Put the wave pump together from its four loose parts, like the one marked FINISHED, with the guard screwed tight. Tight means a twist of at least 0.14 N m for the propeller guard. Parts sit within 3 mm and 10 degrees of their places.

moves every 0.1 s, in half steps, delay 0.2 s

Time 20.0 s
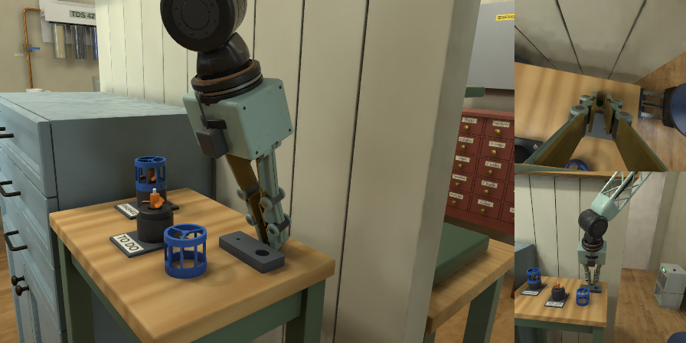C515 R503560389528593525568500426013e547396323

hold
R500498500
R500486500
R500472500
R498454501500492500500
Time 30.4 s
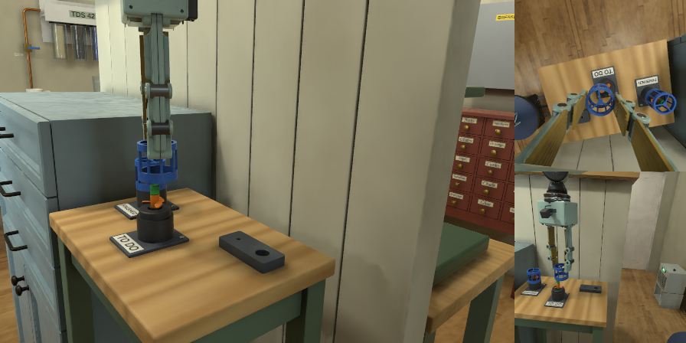C515 R458525391501600499463501593056e548399328

R497540504
R500524500
hold
hold
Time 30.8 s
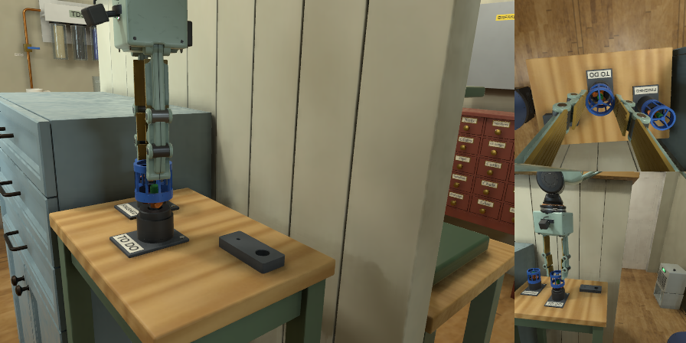C515 R456535394500600499454501589056e545405331

R500500500
hold
hold
R500504500
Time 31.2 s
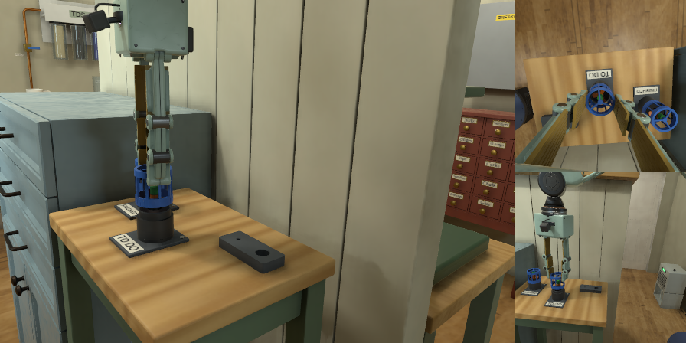C515 R456536394500600500455500589056e545405331

R500512500
R500516500
R500514500
R500510500
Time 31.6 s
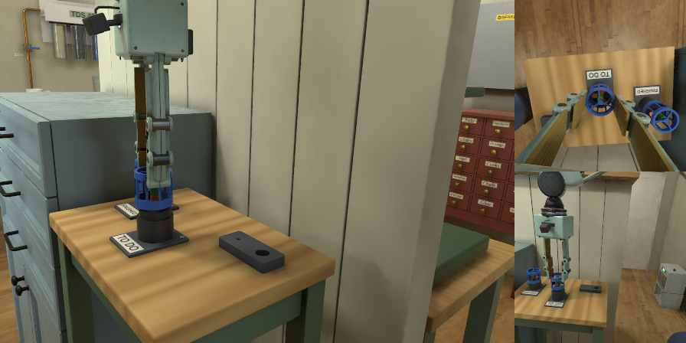C515 R456537394500600500455500589056e545406331

R500508500
R500506500
R500504500
hold
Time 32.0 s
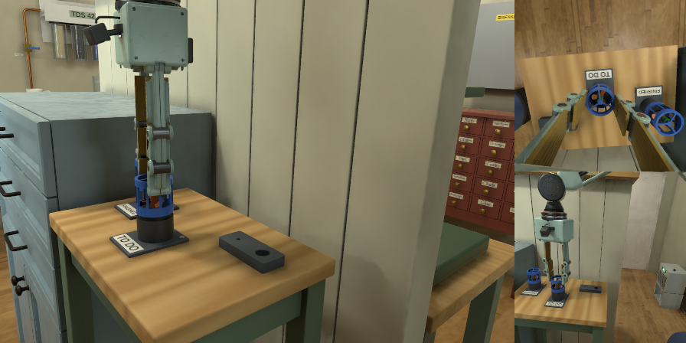C515 R456540394500600500455500589056e544407332

hold
R500504500500522500500
R500504500500548500500
R500504500500568500500
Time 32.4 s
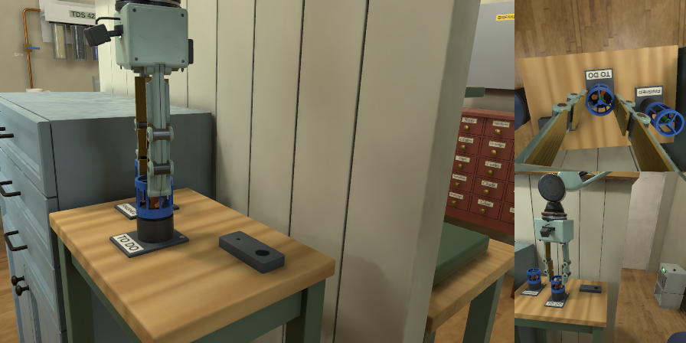C515 R456540394500600500455500589056e544407332

R500504500500578500500
R500504500500582500500
R500504500500584500500
R500502500500584500500
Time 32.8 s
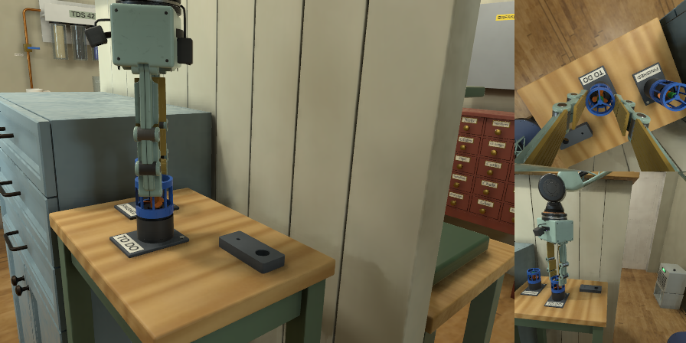C515 R456540394500600500491500600056e544407332

R500502500500584500500
R500502500500584500500
R500502500500582500500
R500502500500582500500
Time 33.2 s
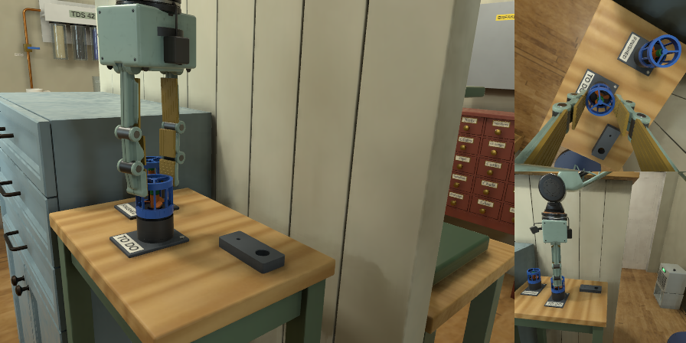C515 R456540394500600500557500582056e544407332

R499502498500582500500
R499502498500582500500
R500502500498582501500
R500502500498582501500
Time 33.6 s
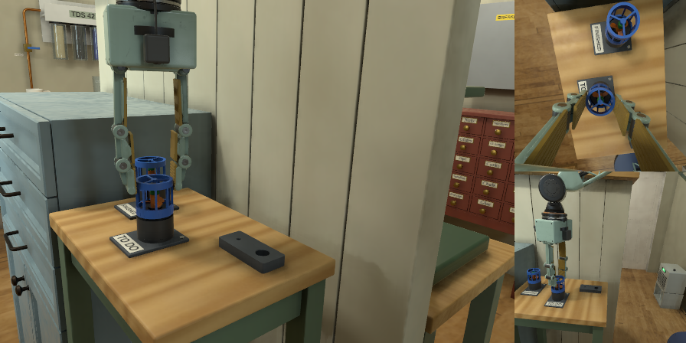C515 R456540394500600500592500540056e544407331

R499502498500582500500
R499502498500582500500
R499502498498582501500
R499502498498582501500
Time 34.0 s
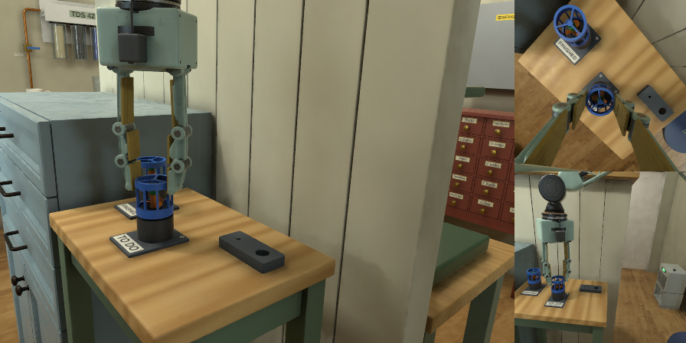C515 R456540394500600500596500472056e544407331

R499500498498582501500
R499500498498582501500
R499500498498582501500
R499500498498582501500
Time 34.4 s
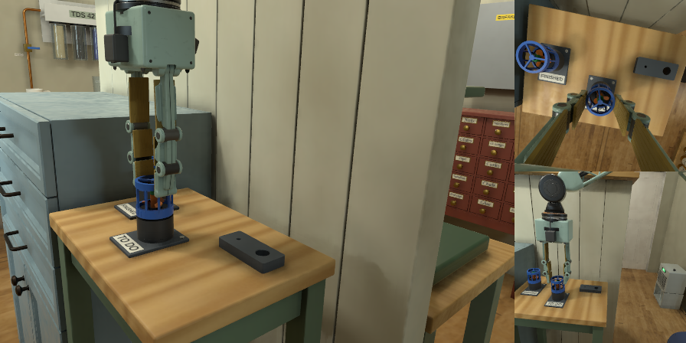C515 R456540394500600500562500421056e544407331

R499500498498582501500
R499500498498582501500
R499500498498572501500
R499500498498558501500
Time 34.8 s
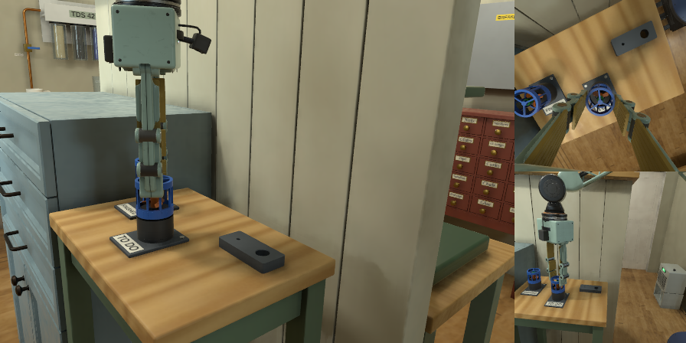C515 R456541394500600500504500400056e544407331

R499500498498538501500
hold
hold
R497500499498500501513
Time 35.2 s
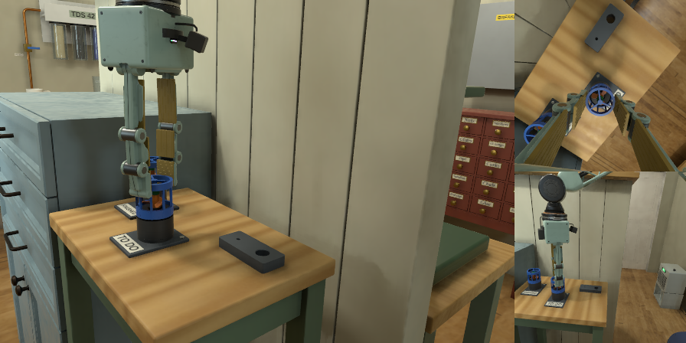C515 R457541394500600500461500408056e544407331

hold
hold
hold
hold
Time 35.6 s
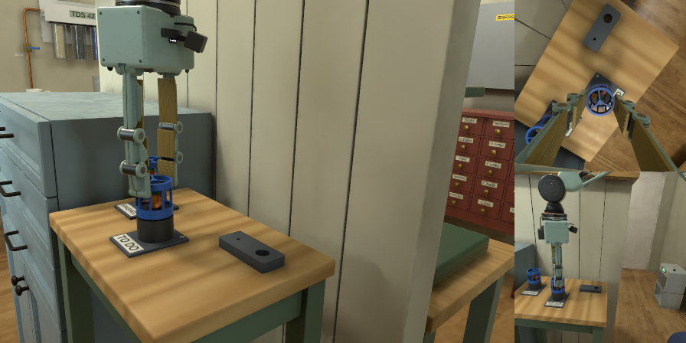C515 R456541394500600500460500408058e544407331

R501500502500484500500
R500500500500462500500
R500500500500442500500
R500498500500426500500
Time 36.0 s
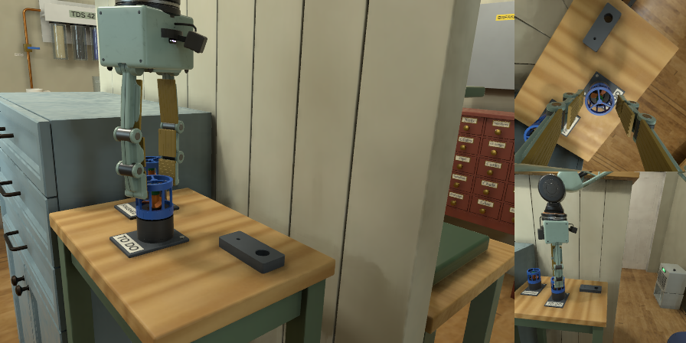C515 R456541394500600500464500407069e544407332

R500498500500418500500
R500500500500416500500
R500500500500418500500
R500500500500418500500
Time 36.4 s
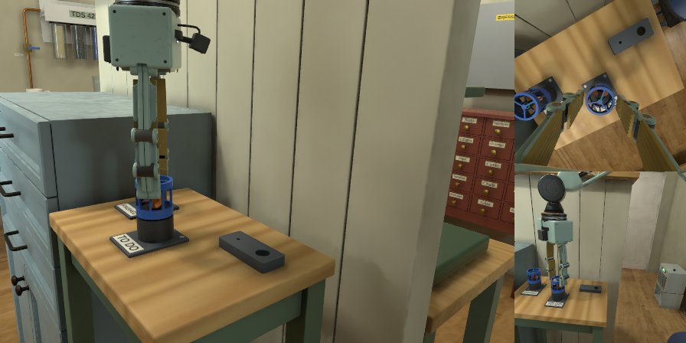C515 R456540394500600500515500401069e544407332

R500500500500418500500
R500500500500416500500
R500500500500418500500
R500500500500418500500
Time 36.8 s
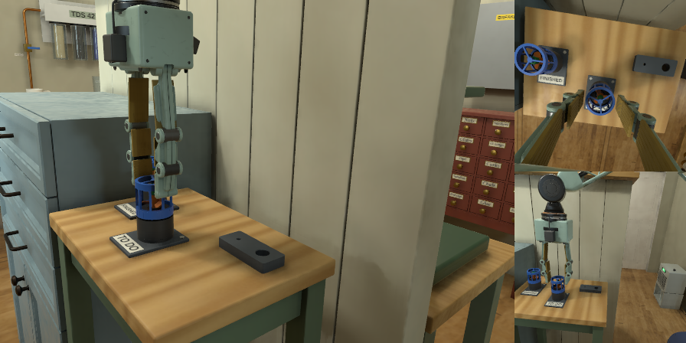C515 R456540394500600500570500429069e544407332

R500500500500416500500
R500500500500418500500
R500500500500418500500
R500500500500418500500
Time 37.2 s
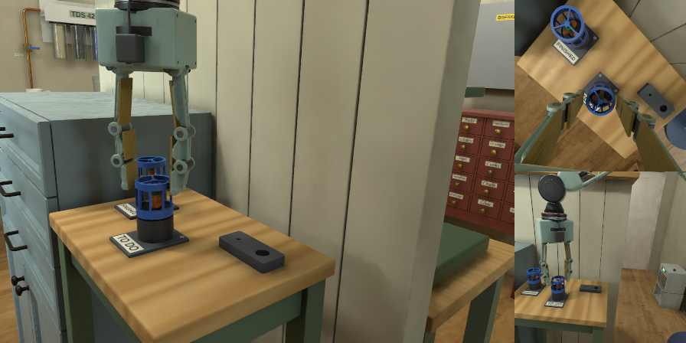C515 R456541394500600500599500484069e544407331

R500500500500418500500
R500500500500418500500
R500500500500416500500
R500500500500418500500
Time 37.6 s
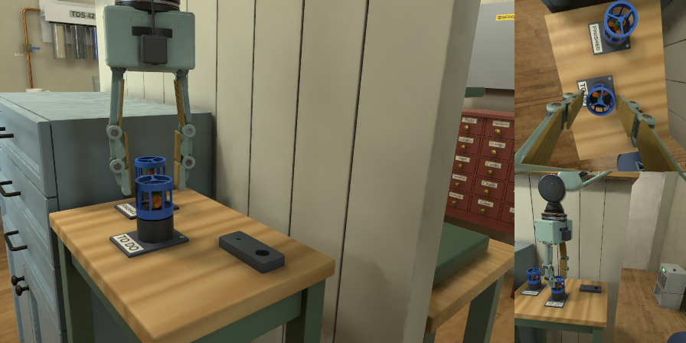C515 R456541394500600500590500544069e544407331

R500500500500418500500
R500500500500418500500
R500500500500418500500
R500500500500416500500
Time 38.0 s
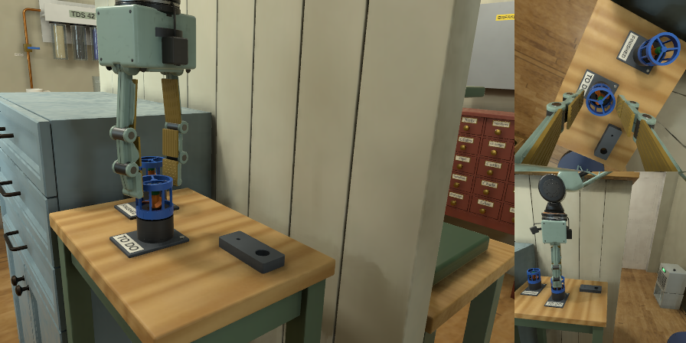C515 R456540394500600500553500584069e544407331

R500500500500416500500
R500500500500418500500
R501500502500418500500
R501500502500418500500
